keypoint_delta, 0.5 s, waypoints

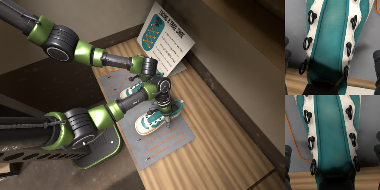R 105 711 206, 1 100 0, -45 0 89, 126, tips 0 -75 146, 12 74 146, -12 74 146. L 11 712 388, 7 99 -11, -45 13 88, 126, tips 0 75 146, 12 -74 147, -12 -74 147. Base. Camera 800, 0 91 41, 100 0 0

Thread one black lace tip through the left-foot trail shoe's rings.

R499395499501500500501499500t500501500i500500500m500501500 L491395512506501500503498499t500499500i500500500m500500500 B500500500
